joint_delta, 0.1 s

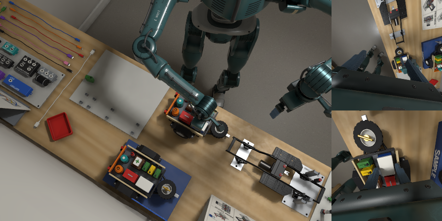R joints 79 19 -92 77 82 -82 -8, 514 -68 969, -1 0 -100, 92 -40 -1, 46. L joints 122 31 -105 75 -65 99 -103, 516 187 1268, 0 0 -100, 57 -82 0, 110. Torso joints 502. Base. Camera 880 -163 2172, -32 -4 -95, -13 99 0

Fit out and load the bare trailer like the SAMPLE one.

R511571507576506486475508 L501499500500500500500500 B500500500
